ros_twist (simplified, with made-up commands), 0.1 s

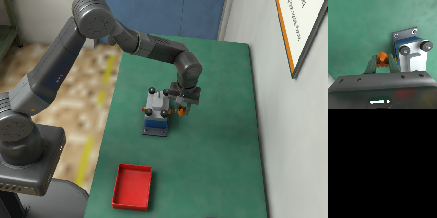R 597 239 120, 0 0 -100, -100 8 0, 29. Base. Camera 591 -696 1175, -4 66 -75, 99 14 6

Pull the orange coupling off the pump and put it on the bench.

twist: {linear: {x: 0.177, y: -0.129, z: -0.159}, angular: {x: 0.00, y: 0.03, z: -0.42}}
gripper: {position: 0.000}
cmd_vel: {linear: {x: 0.000, y: 0.000}, angular: {z: 0.00}}
